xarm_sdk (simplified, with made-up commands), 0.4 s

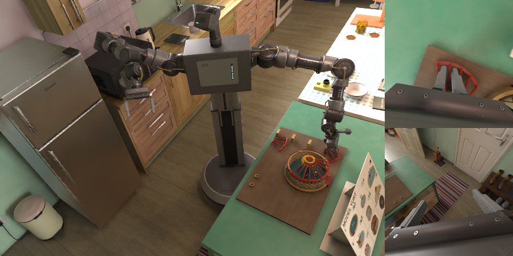R 444 -381 532, 75 16 -64, 37 -91 20, 110. L 312 628 35, 13 33 -94, 93 -36 0, 14. Base. Camera 1461 110 1437, -69 -17 -70, -9 98 -15
right.set_servo_cartesian([443.6, -381.0, 531.9, 162.3, -47.7, 35.2])
right.set_gripper_position(850)
left.set_servo_cartesian([311.8, 628.0, 35.2, 179.8, -20.8, 69.2])
left.set_gripper_position(109)
base.move(0.0, 0.0, 0.0)

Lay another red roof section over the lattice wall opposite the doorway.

right.set_servo_cartesian([443.6, -381.1, 532.0, 162.3, -47.7, 35.2])
left.set_servo_cartesian([311.2, 627.3, 45.8, 179.8, -21.0, 68.6])
left.set_gripper_position(1)
base.move(-0.1, 0.0, 0.0)
